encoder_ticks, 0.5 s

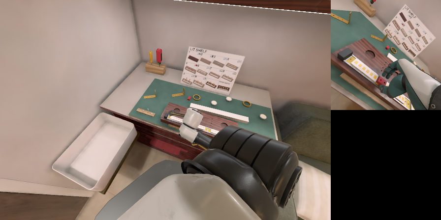R joints -29 33 127 -9 -82 76, 281 -409 83, 1 -3 -100, 57 -82 3, 24, tips 15 27 125, 23 65 125, 6 67 125, -10 40 62, -21 39 56. Torso joints 416. Base. Head -38 52. Camera 51 -50 711, 48 -38 -79, -61 -79 0
1717,2424,3489,1943,1111,2908,24,15,27,125,23,65,125,6,67,125,-10,40,62,-21,39,56,416,0,0,2048,1617,2639

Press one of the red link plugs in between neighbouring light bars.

1743,2352,3507,1912,1047,2891,24,14,27,125,23,66,125,6,67,125,-10,40,66,-21,38,59,416,0,0,2048,1618,2639
